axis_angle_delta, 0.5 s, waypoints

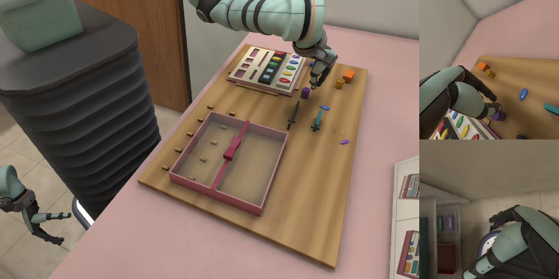R 136 -236 551, 67 57 -47, -5 -60 -80, 81, tips 13 -10 103, 18 89 104, 3 90 105. L 487 381 870, 3 -1 -100, -18 -98 0, 0, tips 13 -29 105, 13 -47 106, 6 -36 62. Base. Camera 661 -176 1255, -47 48 -74, 74 68 -2

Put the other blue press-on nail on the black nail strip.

right position: 0.0 0.0 0.0; thumb: 0.0 0.0 0.0; index: 0.0 0.0 0.0; middle: 0.0 0.0 0.0
left position: 2.3 -0.7 -1.3; rotation: 0.01 0.09 1.00 24.4; thumb: 0.0 -0.2 -0.1; index: 0.0 0.0 -0.1; middle: 0.0 0.0 0.0
base: 0.0 0.0 0.0
